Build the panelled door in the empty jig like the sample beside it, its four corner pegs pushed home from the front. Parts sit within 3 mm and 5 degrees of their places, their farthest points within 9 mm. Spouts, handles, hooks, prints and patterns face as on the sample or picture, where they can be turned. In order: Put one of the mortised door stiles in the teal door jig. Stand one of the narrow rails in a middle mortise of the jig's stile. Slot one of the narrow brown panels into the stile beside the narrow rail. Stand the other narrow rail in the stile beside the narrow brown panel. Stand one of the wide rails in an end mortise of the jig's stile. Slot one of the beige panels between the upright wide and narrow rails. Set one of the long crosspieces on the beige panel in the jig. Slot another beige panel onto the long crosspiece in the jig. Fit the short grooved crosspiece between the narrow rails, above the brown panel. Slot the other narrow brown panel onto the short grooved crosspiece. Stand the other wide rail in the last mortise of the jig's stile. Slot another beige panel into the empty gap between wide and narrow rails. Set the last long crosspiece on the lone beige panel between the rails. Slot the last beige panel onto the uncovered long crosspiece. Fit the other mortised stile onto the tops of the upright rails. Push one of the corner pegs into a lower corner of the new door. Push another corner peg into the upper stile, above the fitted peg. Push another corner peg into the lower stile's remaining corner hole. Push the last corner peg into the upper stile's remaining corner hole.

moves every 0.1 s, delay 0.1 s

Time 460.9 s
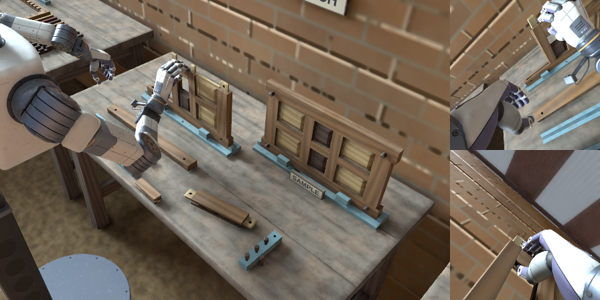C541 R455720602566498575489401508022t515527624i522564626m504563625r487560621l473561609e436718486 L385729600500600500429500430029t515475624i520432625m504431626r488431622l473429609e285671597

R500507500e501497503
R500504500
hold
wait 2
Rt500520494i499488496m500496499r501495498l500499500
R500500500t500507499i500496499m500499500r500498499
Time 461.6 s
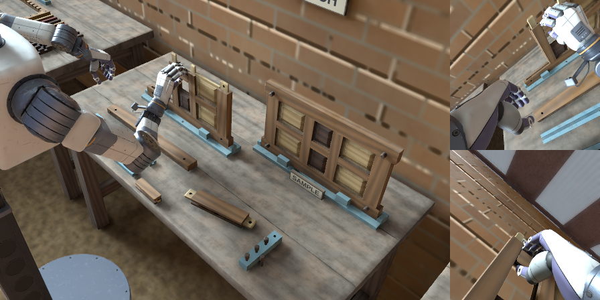C541 R455722602566498575489401508022t515527624i522564626m504563625r487560621l473561609e435718488 L385729600500600500429500430029t515475624i520432625m504431626r488431622l473429609e285671597

Rt500499500i500501500m500501500r500501500l500501500e504497501
Rt500497500i500503500m500503500r500503500l500503500
R501500500t500496500i500505500m500505500r500505500l500506500
Rt499491499i500512499m500510500r500514500l500511501
Rt500493500i500509500r500513500l500511500
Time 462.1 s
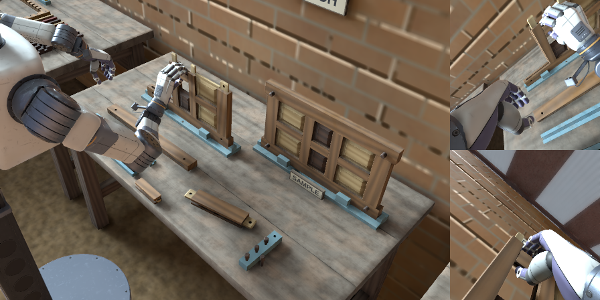C541 R455723602566498575489401508031t515522624i522569626m504568625r487565622l473565609e436717488 L385729600500600500429500430029t515475624i520432625m504431626r488431622l473429609e285671597

Rt500497500i499505500l500510500
Ri499500500l500506499
R499500499
R497500497t500501500
R494500493
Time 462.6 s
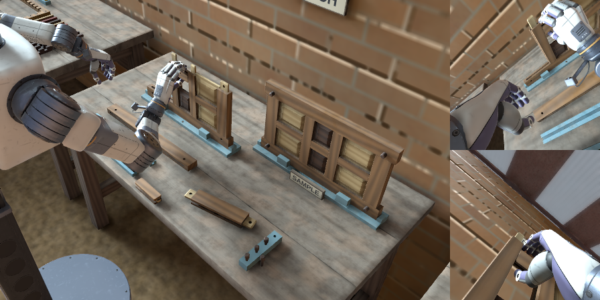C541 R454722602566498575489401508043t515517624i521576625m504575625r488576622l473577609e436717488 L385729600500600500429500430029t515475624i520432625m504431626r488431622l473429609e285671597

R487499488
R482498482499500500500e506508481
R483498477497501501500
R488497473495502504500 L501501499t500504500i501496500m500496500r500496500l500496500
R497496469491504507500 L502503494500502500500
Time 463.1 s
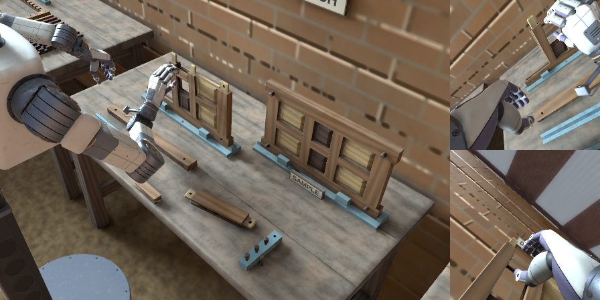C541 R448722594567501574490401510042t515518624i521576625m504575625r488576622l473578609e439720481 L385729601500600500429500430029t515475624i521432625m504431626r488431622l473429609e285670597

R506495466488505510500 L505505486500503500500t500503500i500497500
R512495465486506511500 L509510473500506499500e510508503
R513495464485506512500 L514515461500508498500
R513494465485506513500 L517519452500510497500
R513494465485506513500e505503467 L518520449499510497500
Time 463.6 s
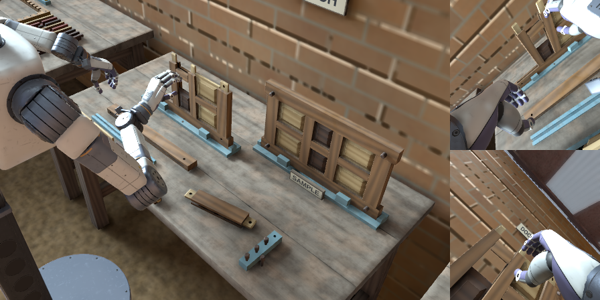C541 R452721577571529565509406532042t515518624i521576625m504575625r488576622l473578609e442726461 L389733589502600500423502436036t515479624i521428625m504428626r488427622l473425609e288674598

R513495465485506513500e507500471 L518520447499510497500
R514497464485505513500 L519519447499509498500
R515499463486505514500 L520516446500506498500
R516500462486504514500 L521513446500504499500
R516501462487504515500e513491475 L522508446500500501500e551540486
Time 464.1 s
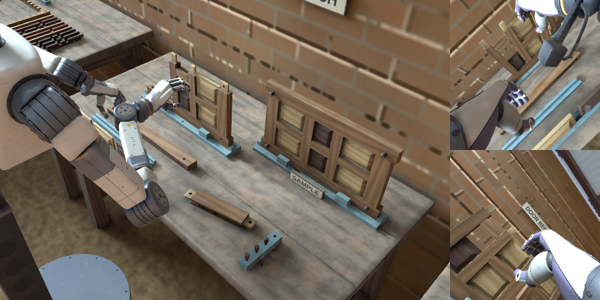C541 R459720559565559548533421552042t515518624i521576625m504575625r488576622l473578609e445726446 L399742563506600499415504447036t515479624i521428625m504428626r488427622l473425609e302690597

R516502462487503516500e516488476 L523504446500496502500e561540480
R516503461488503516500e516487475 L525499446501491503500e569541471
R517504460488503517500e516486474 L524497447501489504500e571539462
R517505459488502517500e517483472 L520500454501489504500e560531461
R517506460489502518500e517480470 L515505466501491503500e542522467
